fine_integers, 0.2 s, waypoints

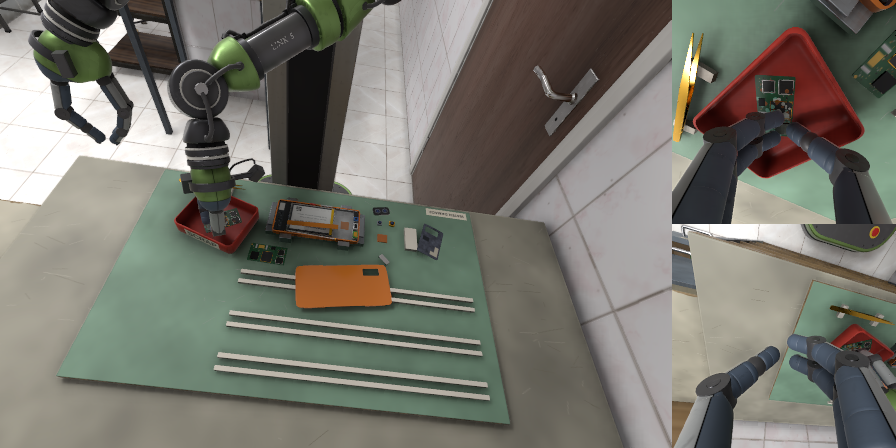R 384 -302 980, 25 8 -97, -32 95 0, 8, tips 0 -13 145, 12 12 147, -12 12 147. L 466 -122 875, 0 -15 -99, 90 44 -7, 3, tips 0 11 145, 12 -8 146, -12 -10 146. Base. Camera 797 59 1388, -57 7 -82, -6 99 13
38374,-30184,98023,-4616,28453,638,785,0,-1290,14539,1152,1198,14667,-1152,1211,14658,46640,-12200,87473,16114,26001,-1934,314,0,1100,14534,1152,-844,14627,-1152,-1004,14647,0,0,0

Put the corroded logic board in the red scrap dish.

38369,-30251,98039,-4715,28395,667,785,0,-1325,14527,1152,1235,14695,-1152,1237,14647,46606,-12210,87511,16114,26002,-1935,374,0,1069,14540,1151,-970,14682,-1152,-1030,14621,-45,82,2
